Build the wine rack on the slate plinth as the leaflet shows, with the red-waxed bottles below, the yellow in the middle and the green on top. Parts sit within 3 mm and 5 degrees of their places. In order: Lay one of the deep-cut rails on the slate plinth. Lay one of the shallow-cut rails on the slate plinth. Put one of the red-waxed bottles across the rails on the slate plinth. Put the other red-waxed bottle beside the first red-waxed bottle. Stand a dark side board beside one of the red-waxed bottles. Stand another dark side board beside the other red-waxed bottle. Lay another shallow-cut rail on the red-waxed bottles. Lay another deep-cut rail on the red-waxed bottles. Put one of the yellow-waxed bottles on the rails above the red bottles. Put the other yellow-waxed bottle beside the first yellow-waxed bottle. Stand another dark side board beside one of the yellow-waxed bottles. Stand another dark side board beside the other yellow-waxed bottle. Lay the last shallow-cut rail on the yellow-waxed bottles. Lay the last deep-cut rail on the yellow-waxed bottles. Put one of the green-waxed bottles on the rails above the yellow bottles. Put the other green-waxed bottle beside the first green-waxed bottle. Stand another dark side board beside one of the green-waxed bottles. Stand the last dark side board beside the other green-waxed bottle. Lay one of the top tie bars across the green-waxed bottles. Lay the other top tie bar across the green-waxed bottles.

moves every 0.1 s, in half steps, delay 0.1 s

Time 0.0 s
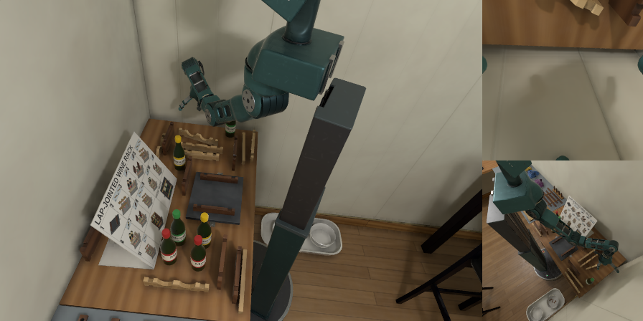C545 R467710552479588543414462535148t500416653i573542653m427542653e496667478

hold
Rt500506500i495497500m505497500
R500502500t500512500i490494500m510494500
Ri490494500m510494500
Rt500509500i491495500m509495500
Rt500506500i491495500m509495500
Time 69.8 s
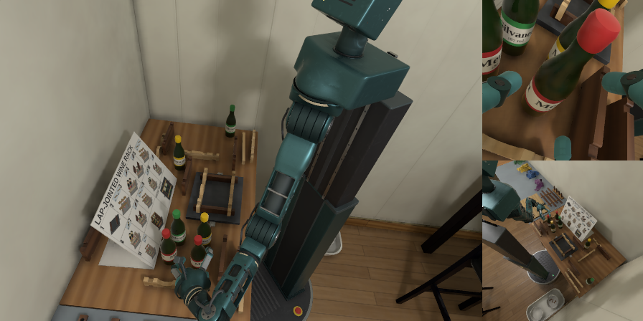C545 R490729359506553584600500494075t500452652i539522652m461522652e536685365

R502540537m493504501
R502536532500500500500
R503528526t500499500
R503518517
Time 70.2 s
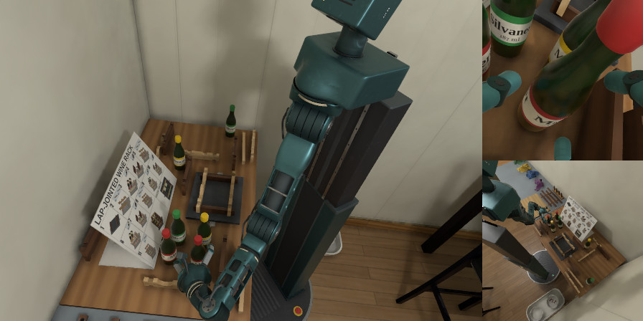C545 R490736366506553585600500493089t500448652i546526652m454526653e537688370

R500508509
hold
R500500500
hold
Rt500503500i497498500m502499500
Rt500505500i495497500m504498500
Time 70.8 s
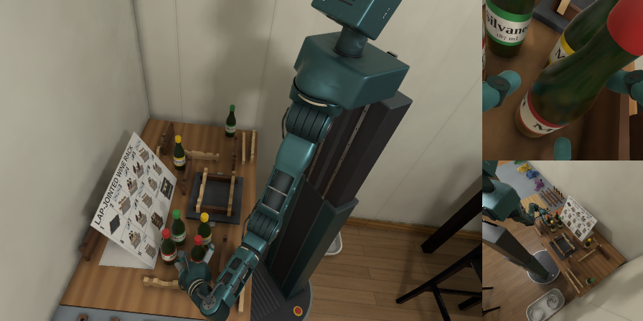C545 R490738367506553585600500493089t500447652i546526652m454526653e538688371

Rt500505500
Rt500505500i496497500m504498500
Rt500505500i496498500m504497500
Rt500505500i496498500m504497500
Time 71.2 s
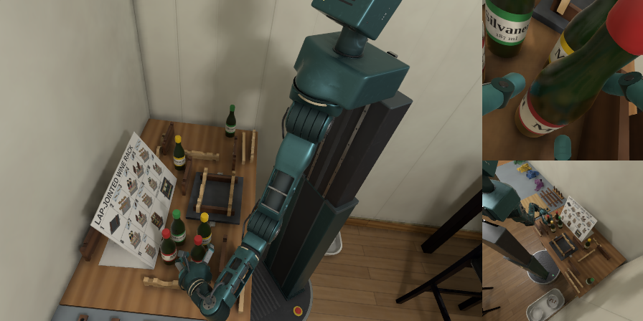C545 R490738367506553585600500493077t500454652i540523652m459524653e538688371

Rt500505500i496498500m504497500
Rt500505500i496498500m505497500
Rt500501500i496498500m505497500
Rt500499500i496498500m505497500
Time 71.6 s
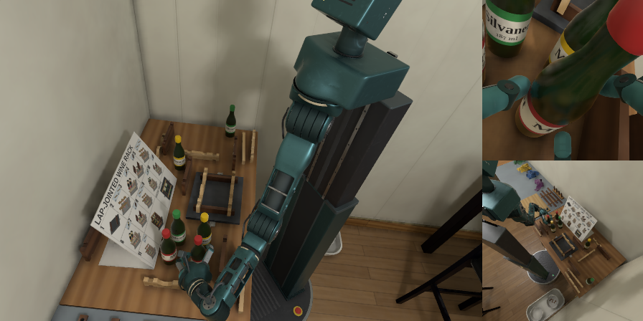C545 R490738367506553585600500493067t500458653i536521652m464521653e538688371

Ri496498500m505497500
Ri496498500m505497500
Ri496498500m505497500
Ri496498500m505497500
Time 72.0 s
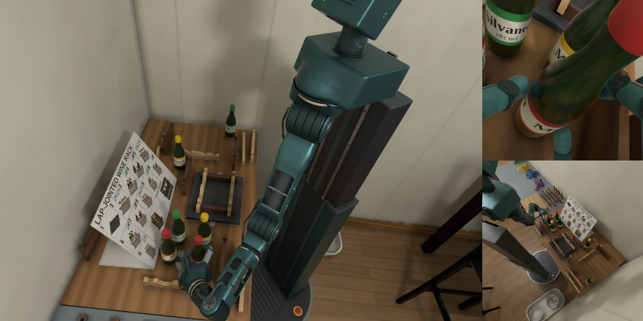C545 R490738367506553585600500493060t500457653i532518652m470518653e538688371

Rt500501500i499500500m502499499
Rt500515496i484491494m517490493
Rt500529490i469482484m532482482
Rt500538484i460477473m541476472
Ri462478476m539477474
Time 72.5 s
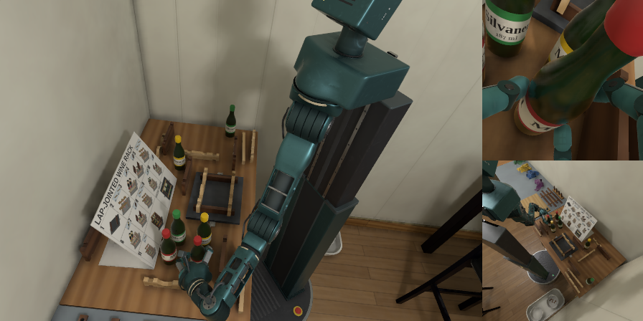C545 R491737366506553584600500493051t500457652i526515650m475514651e538688371

Rt500539484i465479478m536479476
Rt500539485i467480479m534480477
Ri468480479m532480478
Ri468480479m532480478
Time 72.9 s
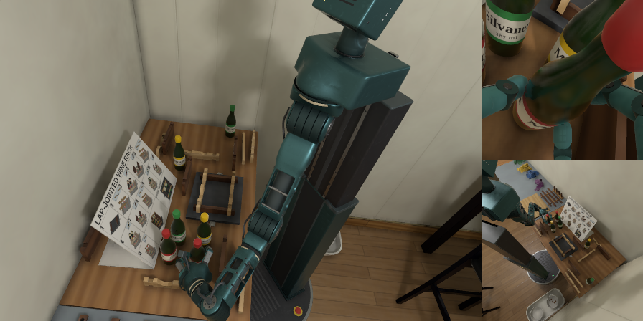C545 R490737366506554584600500493050t500456652i525514650m477513650e538688371

R499502502i468479479m532480478
R499492502i468479479m531480478
R499478502i469479479m530480479
R498454504501500503500t500540484i470479480m527481480
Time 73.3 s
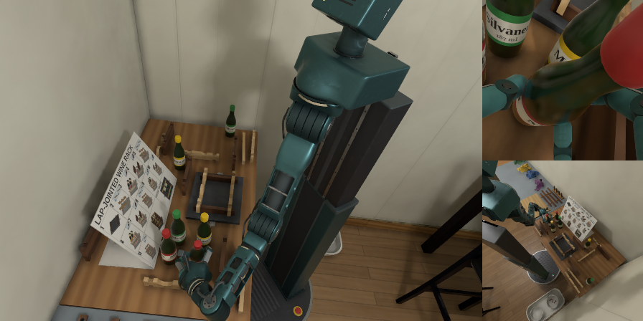C545 R490735367506553584600500493046t500454652i523513650m481511649e538689371

R498432504497500505500i472479480m524482483
R499420511492502512500i472479481m523482484
R498410517485506517500i473478481m522481484
R498408526479508523500i473477481m522481484
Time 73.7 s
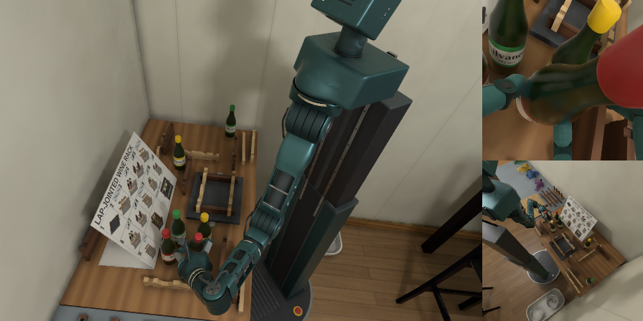C545 R490720368503559580599507491046t500454652i523513650m481511649e541691376

R497408532475508528500i474477481m522480484
R497408541473510531500i474476481m521480484
R500406549470514534500i474476481m521480485
R507412562466518537500i475476481m520480485
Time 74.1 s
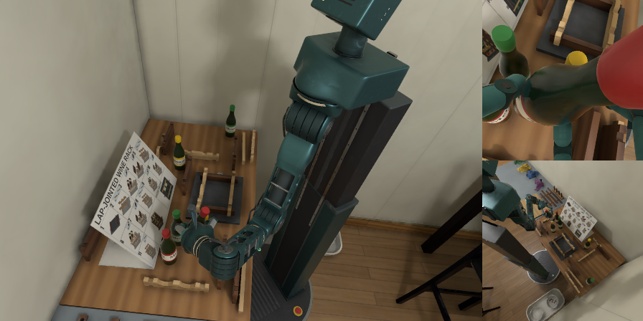C545 R489701376494575566595525480046t500454652i523513650m481511649e543693382

R514424574466522537500i475476481m520480485
R516452593469530531500i475475481m519480485
R510482606468536524500i476475481m519480485
R499516600467542517500i476475481m518480486
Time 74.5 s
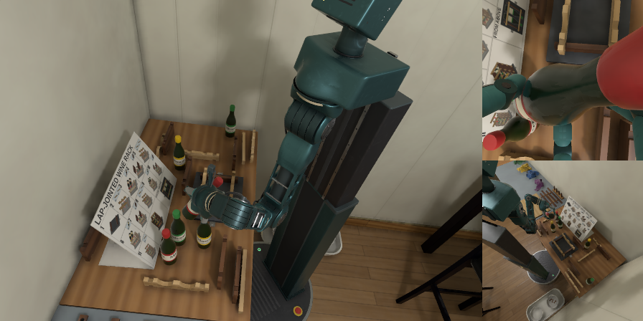C545 R491691394488587547581536454046t500454652i523513650m482511649e546695391

R489540584465544512500t500541483i476474481m518480486
R484552568464542509500i477474481m517480486
R486554560460538509500i477474481m517479487
R488552555458534512500i477474481m516479487
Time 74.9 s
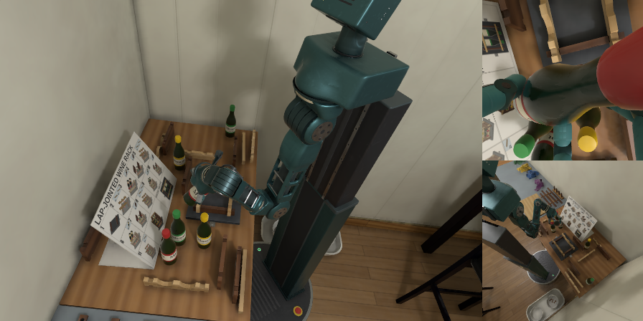C545 R489703411492598521558521421046t500454652i523513650m482511649e549696398

R492550552457534514500i478473481m515479487
R498546548458532517500i478473482m515479488
R502540546459530520500i478473482m514479488
R508534542461530525500i479472482m514479488
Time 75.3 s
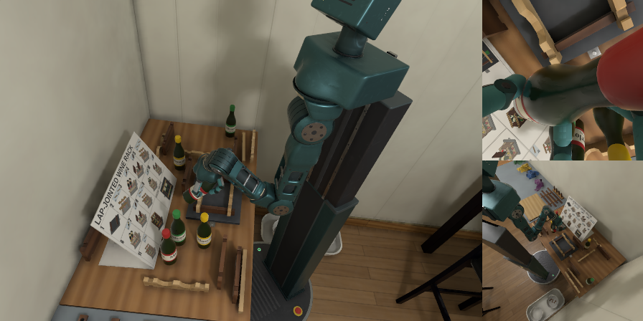C545 R488711419484599496539502408046t500454652i523513650m482511649e556696401

R512530539462530526500i479472482m513479489
R519526534463528529500i479472482m512479489
R521524533467528530500i480472482m512479489
R523524530469530531500i480472482m511478489
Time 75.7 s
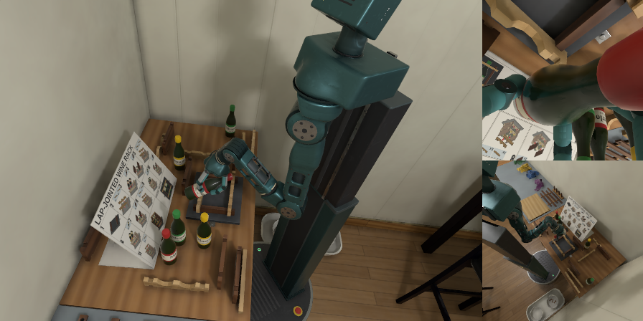C545 R491717426462589475521482404046t500454652i523513650m482511649e566695396

R524524528470530532500i480472483m511478490
R524526523473530531500i480472483m511478490
R521530520477528529500i480472483m510478490
R517536515482522522500i480472483m510478490
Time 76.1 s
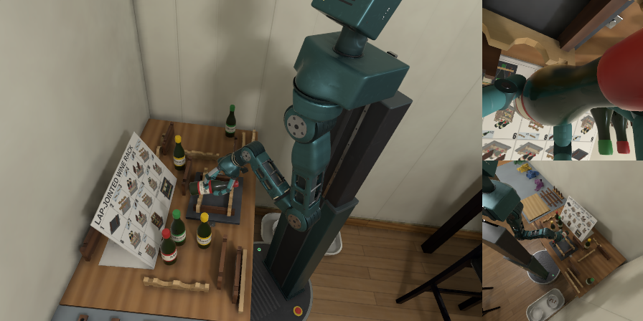C545 R495723431438572469506465407046t500454652i523513650m482511649e571693383

R513536511487516516500i480472483m510478490
R508522506494510508500i480472483m510478490
R504508502i480472483m510478490
R500498500500500500500i480472482m510478490
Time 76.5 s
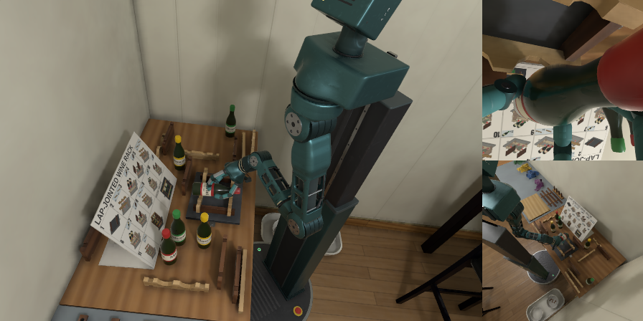C545 R496728433430565470502460409046t500454652i523513650m482511649e570692378

R500498500i480472482m510478490
Ri480472482m510478490
Ri480472483m510478491
R502502501501500503500i480472483m509478491
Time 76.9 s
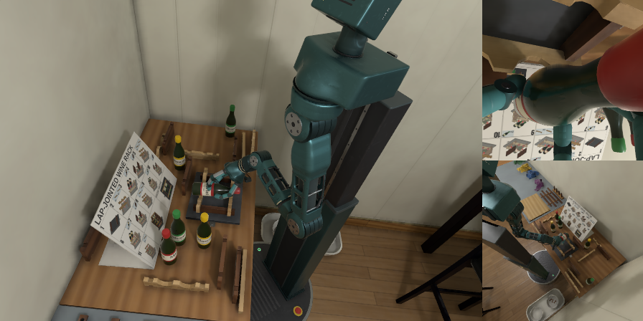C545 R496728433430565469502459409046t500454652i523513650m482511649e570692378

R502506501i479472483m509478491
R502508501500502504500i479472483m509478491
R503504504502502505500i479472483m509478491
R503504504501502507500i479473483m509478491
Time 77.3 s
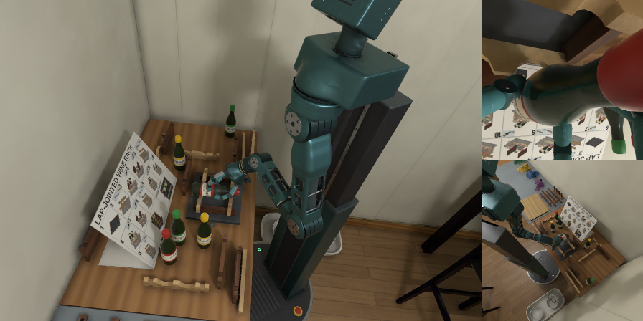C545 R496729433428563470503460408046t500454652i523513650m482511649e570691377

R504506502502502505500i479473483m509478491
R502508501500502504500i479473483m509478491
R502508501t500542482i479473482m509478491
R502508501501500503500i479473482m509478491
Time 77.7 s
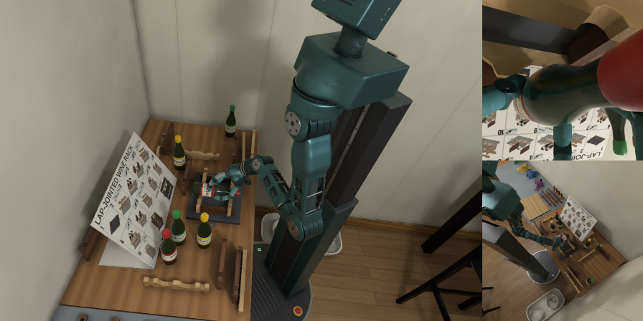C545 R496731434426561471503460408046t500454652i523513650m481511649e570691375

R502510501i479473482m509478491
R500510500i479473482m508478491
R500510500i479473482m508478491
R500510500i479473482m508478491
